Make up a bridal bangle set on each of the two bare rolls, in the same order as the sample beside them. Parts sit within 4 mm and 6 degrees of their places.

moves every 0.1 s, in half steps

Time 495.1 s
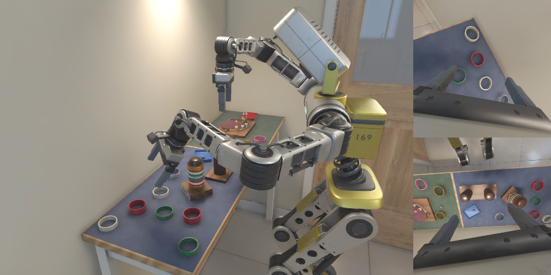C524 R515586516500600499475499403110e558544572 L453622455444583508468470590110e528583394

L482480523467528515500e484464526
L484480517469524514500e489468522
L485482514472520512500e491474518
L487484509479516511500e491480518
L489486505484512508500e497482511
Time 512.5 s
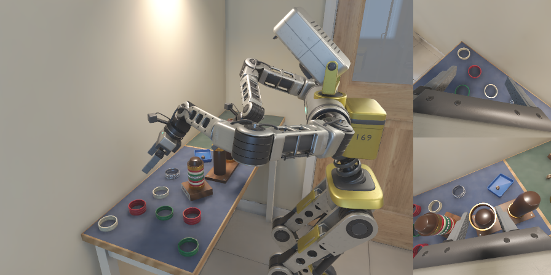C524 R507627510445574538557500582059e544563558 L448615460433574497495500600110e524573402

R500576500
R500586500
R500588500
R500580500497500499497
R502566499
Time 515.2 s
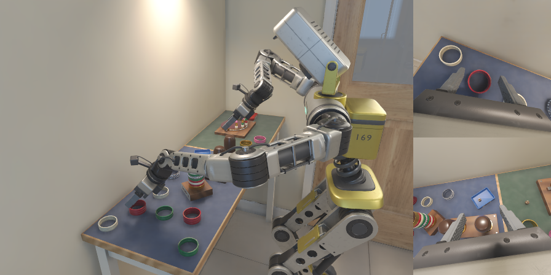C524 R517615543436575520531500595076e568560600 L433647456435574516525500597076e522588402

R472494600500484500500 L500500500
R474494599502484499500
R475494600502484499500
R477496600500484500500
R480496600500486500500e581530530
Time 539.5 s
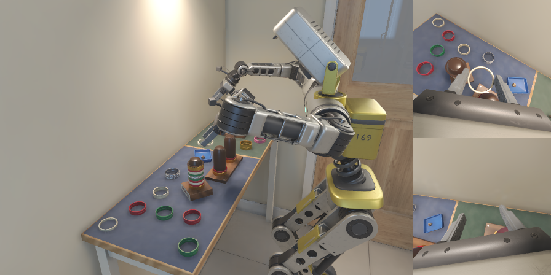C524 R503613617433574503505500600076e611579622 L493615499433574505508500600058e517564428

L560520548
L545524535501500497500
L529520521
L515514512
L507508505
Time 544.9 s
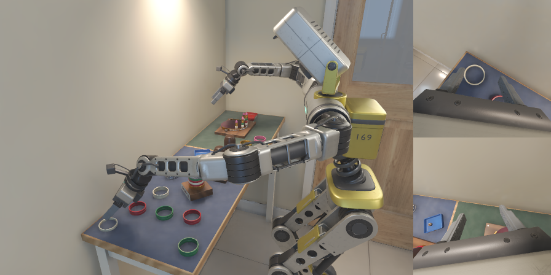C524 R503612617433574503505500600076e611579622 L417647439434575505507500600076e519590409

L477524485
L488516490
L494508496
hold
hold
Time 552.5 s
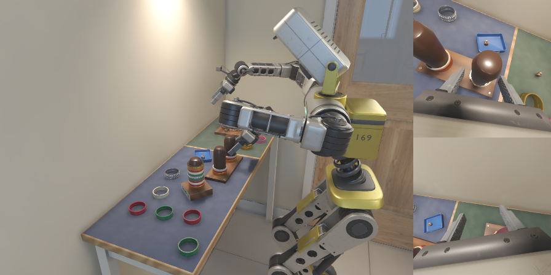C524 R503612617433574503505500600076e611579622 L523640535436575517525500597076e519577469

L527410477
L504416478
L477430473
L452444468
L427462459
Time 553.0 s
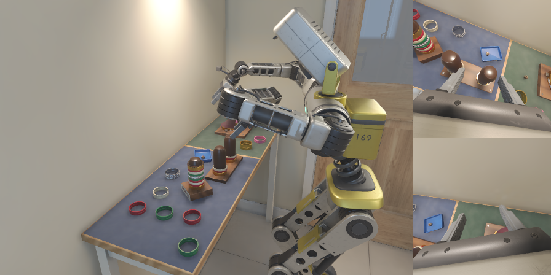C524 R503612617433574503505500600076e611579622 L523621529436575517525500597076e517566459

L411474454
L405486450
L402492449
L400498450e499506420
L402502449
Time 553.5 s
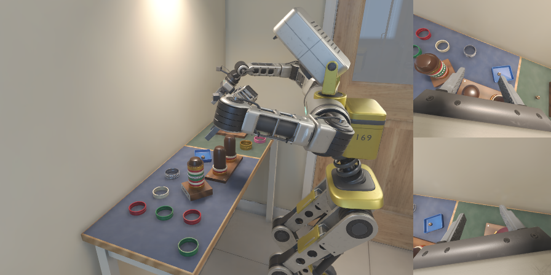C524 R503612617433574503505500600076e611579622 L496616514436575517525500597076e515567435

L404504448
L405508446
L407510442
L411510436
L415514431
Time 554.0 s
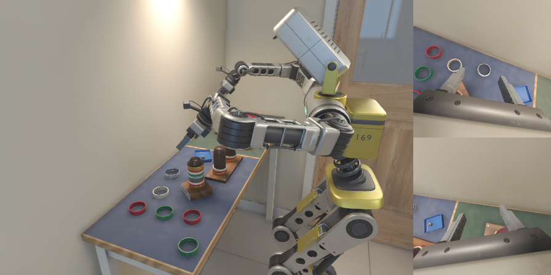C524 R503612617433574503505500600076e611579622 L470618499436575517525500597076e517572418

L418516428
L425520424e516514453
L431522418501500502500e517514455
L436526416e519520454
L441536416e517522462
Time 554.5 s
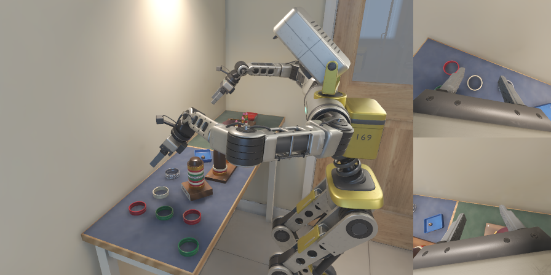C524 R503612617433574503505500600076e611579622 L450624478436575517525500597076e521577406

L445550420
L449558427
L455566438
L461568450
L471562465
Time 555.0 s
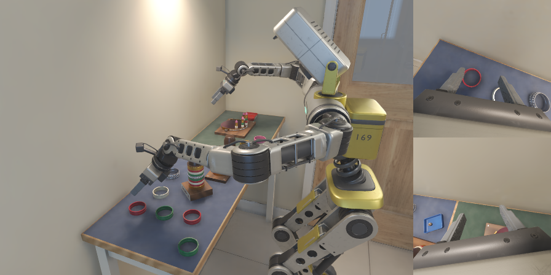C524 R503612617433574503505500600076e611579622 L437640459436575517525500597076e523585401

L479552477
L489536488
L495524494
L496510497
hold
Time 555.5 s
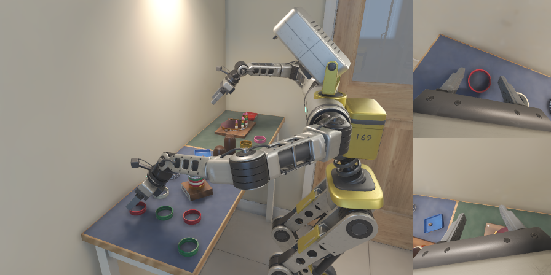C524 R503612617433574503505500600076e611579622 L434649456436575517525500597076e523589402

hold
hold
hold
L500518500
L500532500
L500532500
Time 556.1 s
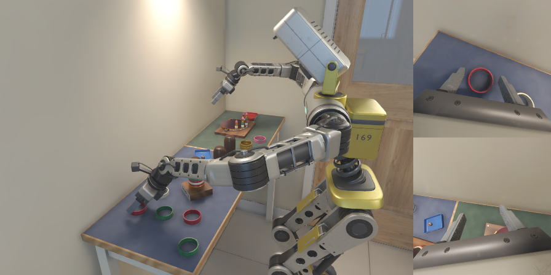C524 R503612617433574503505500600076e611579622 L434653455436575517525500597076e522590402

L501518502
hold
L500502500
hold
L500500500500498500480
hold
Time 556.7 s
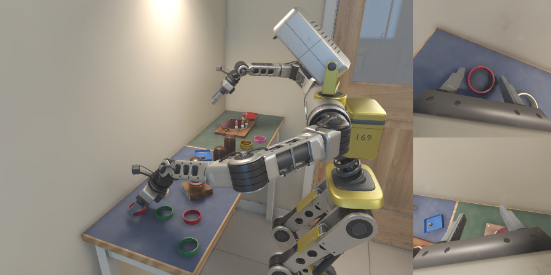C524 R503612617433574503505500600076e611579622 L434655456435575517525500597067e522592403

hold
hold
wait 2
L503482505
L510462515
L523442536e499468498
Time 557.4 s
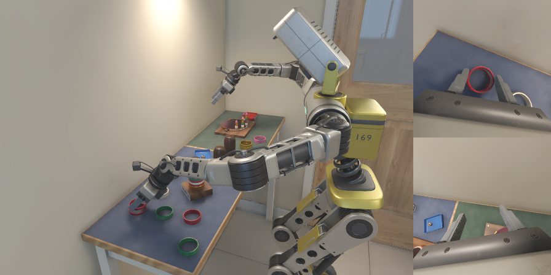C524 R503612617433574503505500600076e611579622 L434652457435574517524500597058e522590402

L537432555
L547430570
L551434573
L554436571
L558436569
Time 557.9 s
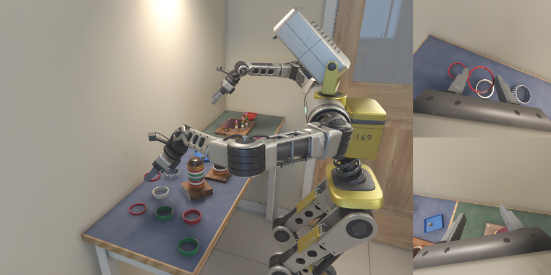C524 R503612617433574503505500600076e611579622 L447633475435574516524500597058e521581405

L562436567
L567440565
L576450560e492464529
L586462557
L592474552
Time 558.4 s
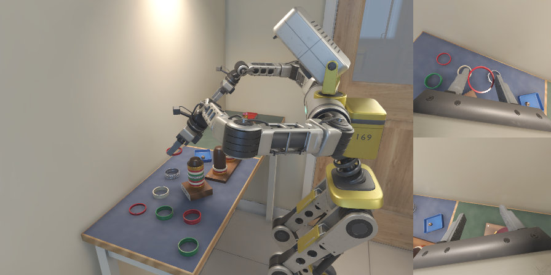C524 R503612617433574503505500600076e611579622 L467618492435574516524500597058e519573412

L596484547
L601490543
L602498542
L597506540
L586512537e492486558
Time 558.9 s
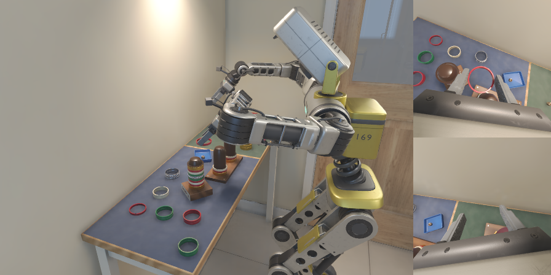C524 R503612617433574503505500600076e611579622 L491616502435574517524500597058e516569424

L567516531
L551520525
L533520517
L516516510
L506508504
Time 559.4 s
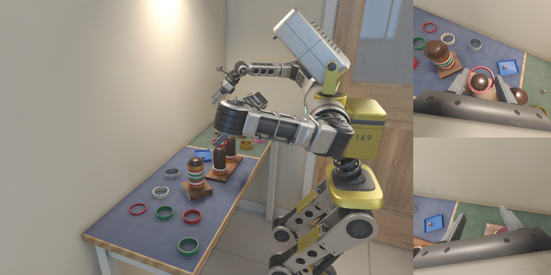C524 R503612617433574503505500600076e611579622 L506620509435574517524500597058e514568435

hold
hold
hold
hold
L501520502
L501542502
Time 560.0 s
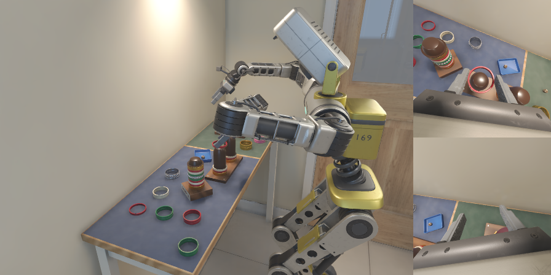C524 R503612617433574503505500600076e611579622 L507624510435574516524500597058e514569435

L500568500
L500586500
L500588500
L500574500
L502548499500502500500
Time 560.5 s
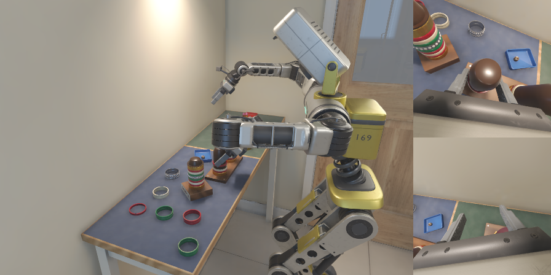C524 R503612617433574503505500600076e611579622 L507644510435574517525500597058e512581438

L500522500500502500518
L500506500500500500500
hold
hold
L500500500
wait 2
L506484499
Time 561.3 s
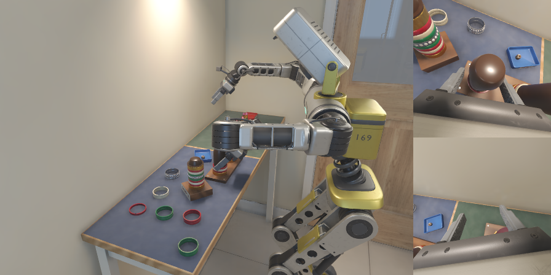C524 R503612617433574503505500600076e611579622 L507646510435574517525500597076e512583439

L513462498
L520432494
L520414487500502500500
L510410472500504500500
L496418457498504501500
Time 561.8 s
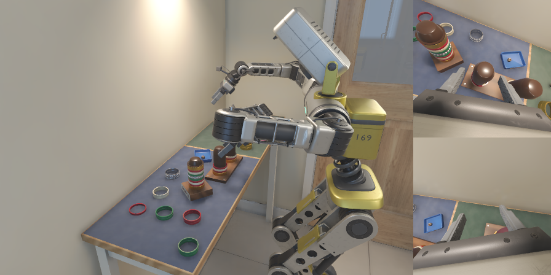C524 R503612617433574503505500600076e611579622 L511628506435574518526500596076e513573434

L480432439498506501500
L464446426500506500500
L453464416500506500500
L446480413500508500500e557512374
L445494411500508500500
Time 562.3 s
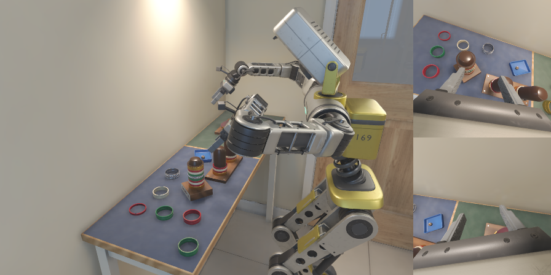C524 R503612617433574503505500600076e611579622 L501615486437574522532500595076e524570403

L449502409500508500500
L457510407500506500500
L464520408500506500500
L468538415498506501500
L471556422498506501500
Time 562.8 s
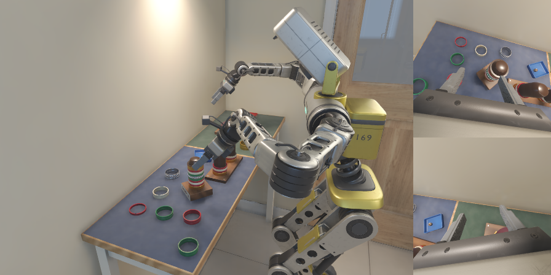C524 R503612617433574503505500600076e611579622 L491618464438574526538500592076e544580379

L474572432500504500500
L477580442500504500500
L479582450
L481578458
L486564469
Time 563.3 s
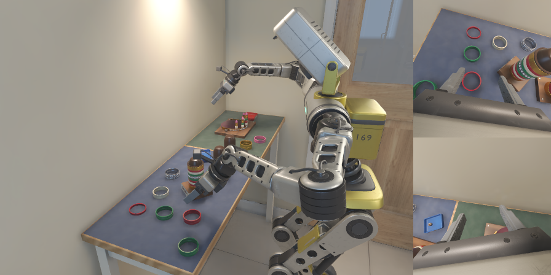C524 R503612617433574503505500600076e611579622 L484638448439575528542500591076e556587372

L491548478
L493534486
L495522489
L497512495
hold
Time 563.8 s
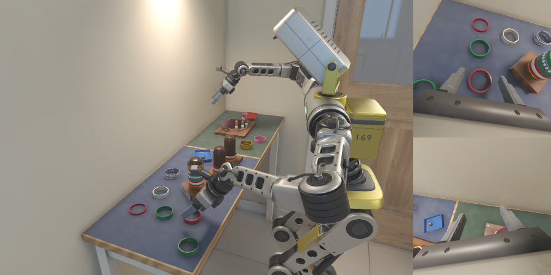C524 R503612617433574503505500600076e611579622 L482649443439574528541500591076e556588372

hold
hold
hold
L501516502
L501532502
L500530500
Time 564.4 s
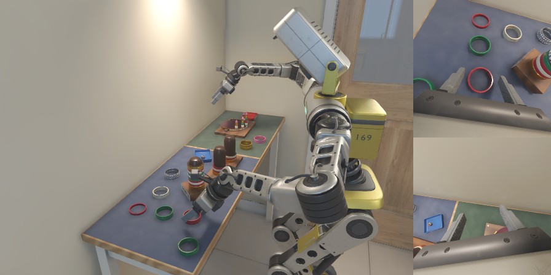C524 R503612617433574503505500600076e611579622 L482653443439575527541500591076e555589372

L500518500
L500508500
hold
hold
L500500500500500500480
hold
